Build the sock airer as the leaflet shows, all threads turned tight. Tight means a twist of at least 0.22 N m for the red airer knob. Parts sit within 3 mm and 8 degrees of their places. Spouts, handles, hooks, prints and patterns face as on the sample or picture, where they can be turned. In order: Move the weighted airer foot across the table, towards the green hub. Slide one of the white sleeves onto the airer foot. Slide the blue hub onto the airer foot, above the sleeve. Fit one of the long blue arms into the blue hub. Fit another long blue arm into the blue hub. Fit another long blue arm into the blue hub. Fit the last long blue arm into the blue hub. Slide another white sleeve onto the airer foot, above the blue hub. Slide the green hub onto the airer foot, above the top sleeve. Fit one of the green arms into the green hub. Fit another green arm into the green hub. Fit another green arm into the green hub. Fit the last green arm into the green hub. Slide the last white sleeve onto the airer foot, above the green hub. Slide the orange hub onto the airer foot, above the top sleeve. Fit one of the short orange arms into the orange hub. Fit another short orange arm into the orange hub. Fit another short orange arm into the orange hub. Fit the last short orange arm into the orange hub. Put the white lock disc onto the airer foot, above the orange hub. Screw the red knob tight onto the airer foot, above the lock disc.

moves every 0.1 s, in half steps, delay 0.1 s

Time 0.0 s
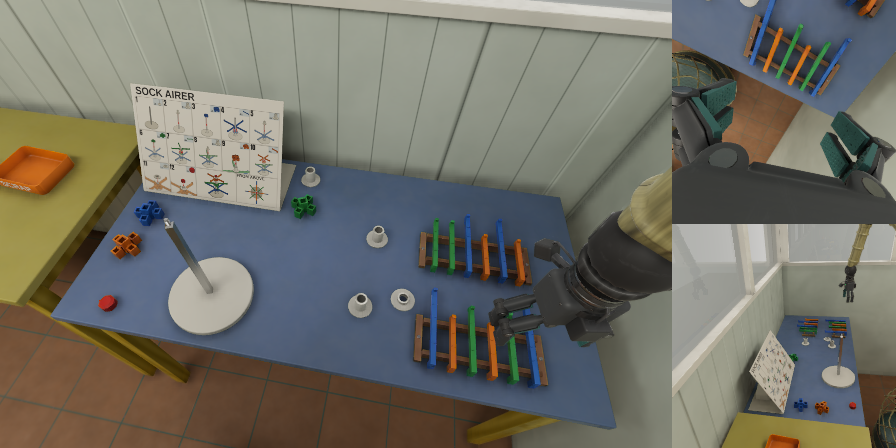C554 R578635298500600500600500500112e548464272

hold
R498504501
R498516501e500518500
R500532500e499534498
R499546498e500546500
R500552500e505550504
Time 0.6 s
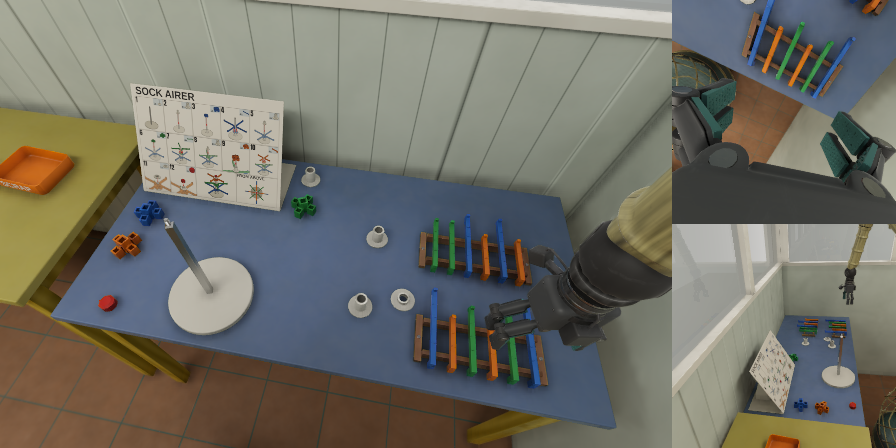C554 R578642298500600500600500500112e548471273

R498546501e504546502
R497540499e500542500
R499540498e500542500
R499534498e498538497
R498520501e493524492
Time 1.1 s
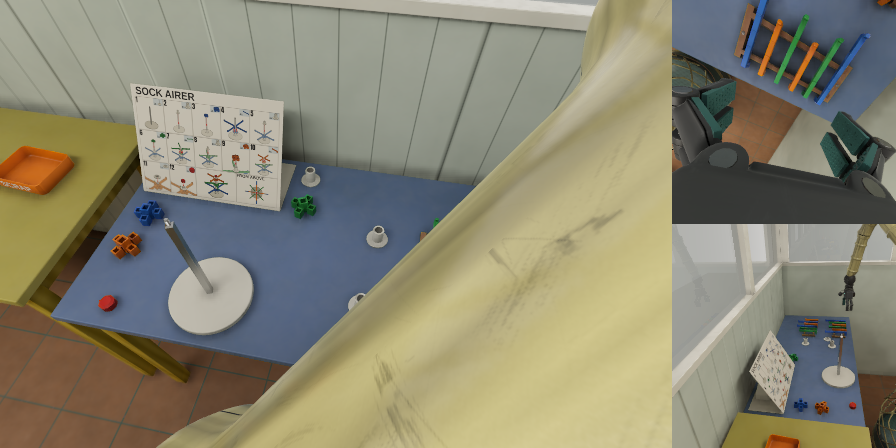C554 R578654298500600500600500500112e548483273

Re495510496
R497498499
hold
hold
hold
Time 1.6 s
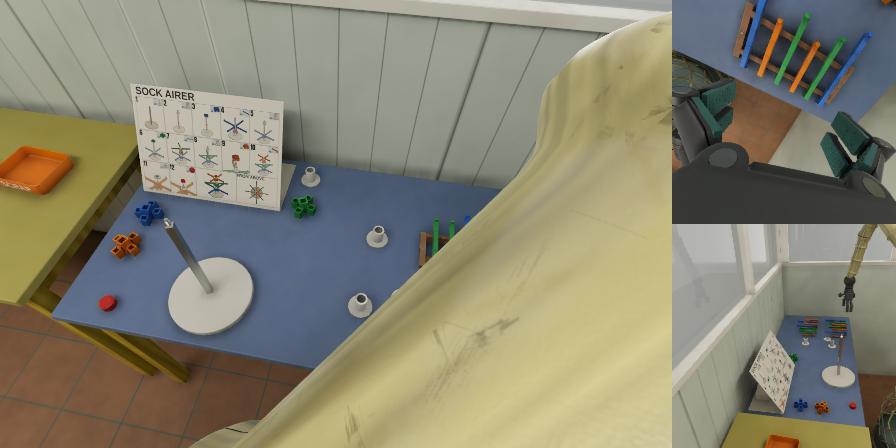C554 R578655298500600500600500500112e548484272

R500500500 B500500496
B500500483
B500500466
R501498495 B500500451
B500500444
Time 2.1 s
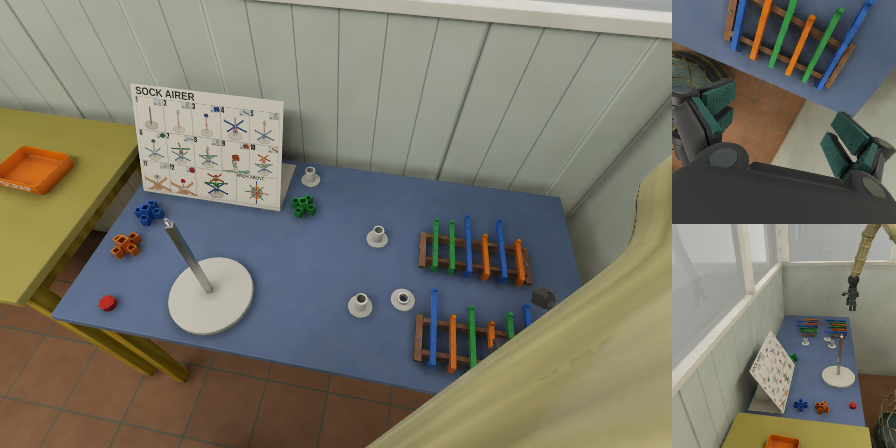C554 R586655282500600500600500490112e554484259

R500500497 B500500444
B500500451
B500500466
R497498503 B500500484
R496498507
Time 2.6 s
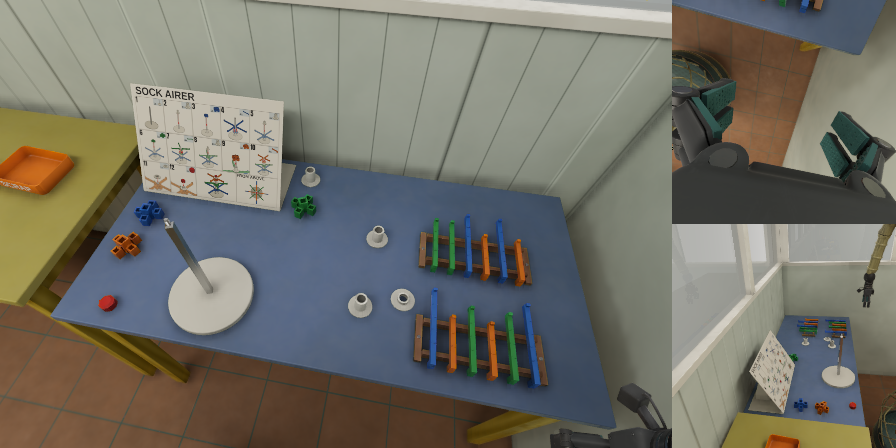C554 R597655253500600501597500475112e561484236

hold
hold
hold
R490496504500494500500
R476492512501486499500
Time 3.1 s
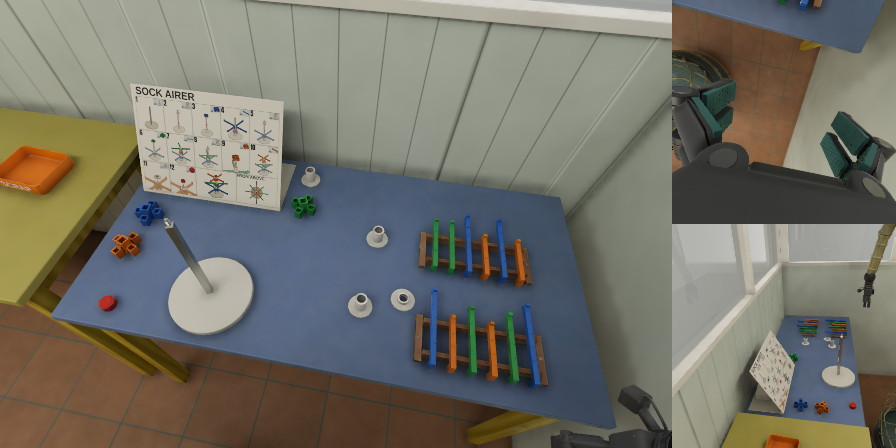C554 R596655254500600500597500477112e561483237

R456484523504476499500
R438478531506466500500
R421474539507456502500
R410472547507448502460
R407472547508446500460
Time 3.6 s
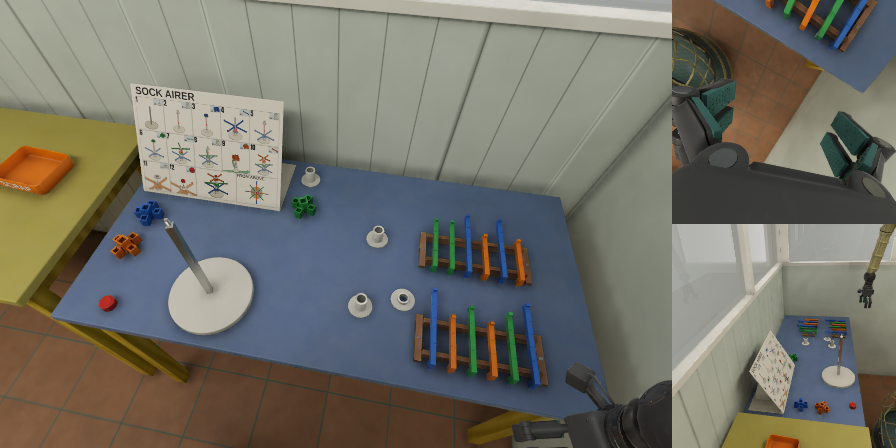C554 R578649264499600506599500513111e554476236

R405472549508446503460
R405470549507446504460
R407472547508446506475
R407474550508446506500
R405474549507446507500
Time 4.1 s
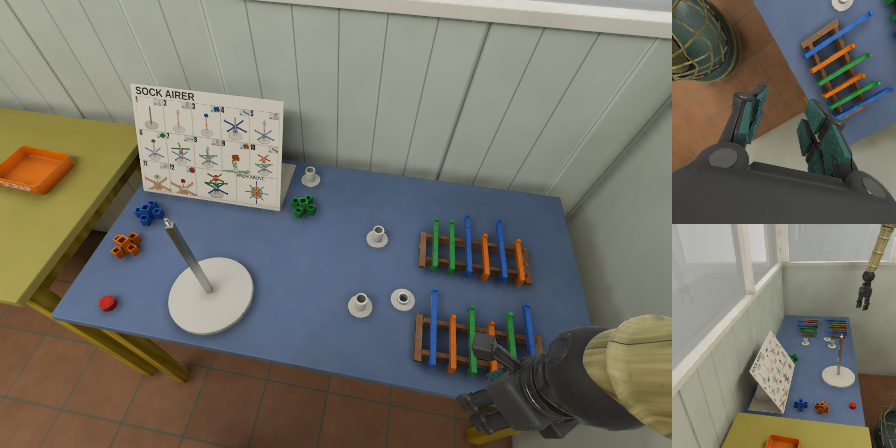C554 R552642278493599511580499561050e547470235

R405474549505446509500
R404474550505444509500
R405474549505444509500
R405476549505446509500
R405476549504446510500e512514510
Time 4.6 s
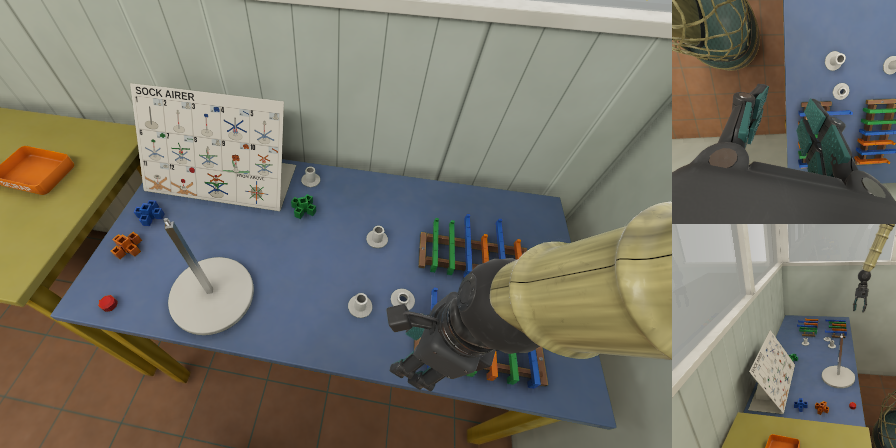C554 R526635291481598508538500592050e546469236

R405476549501446510500e517520517
R404478550501446510500e522526523
R404478550501446510500e523532530
R407478550500446511500e522534540
R407478550500446511500
